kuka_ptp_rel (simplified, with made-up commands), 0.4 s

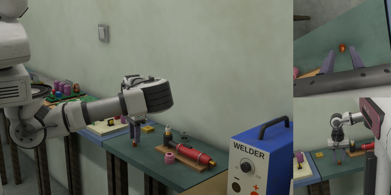R joints 24 102 -97 110 -81 80 -98, 647 236 857, 1 0 -100, -5 100 0, 37. Torso joints 587. Camera 139 -1044 1467, 38 87 -31, 91 -41 -2

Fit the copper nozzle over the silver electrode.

PTP_REL {A1 -0.29, A2 -1.13, A3 -1.58, A4 -0.01, A5 -1.55, A6 -1.12, A7 0.24}
GRIP(13.3)
